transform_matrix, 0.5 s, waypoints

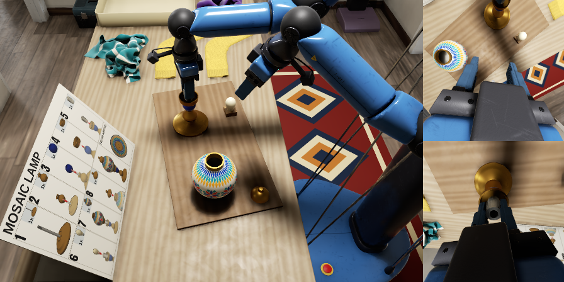R 590 -193 159, 0 0 -100, -27 96 0, 27. L 431 -64 285, 34 -27 -90, -62 -78 0, 56. Base. Camera 545 563 848, -2 -63 -78, -100 4 0
right matrix: -0.964 -0.267 0.000 0.590 -0.267 0.964 0.000 -0.193 0.000 0.000 -1.000 0.159; gripper: 0.027
left matrix: 0.702 -0.625 0.342 0.431 -0.564 -0.781 -0.269 -0.064 0.435 -0.004 -0.901 0.285; gripper: 0.056
base: 0.000 0.000 0.000

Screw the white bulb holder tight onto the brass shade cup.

right matrix: -0.963 -0.268 0.000 0.591 -0.268 0.963 0.000 -0.193 0.000 0.000 -1.000 0.157; gripper: 0.038
left matrix: 0.704 -0.625 0.337 0.432 -0.564 -0.780 -0.269 -0.065 0.431 0.000 -0.902 0.284
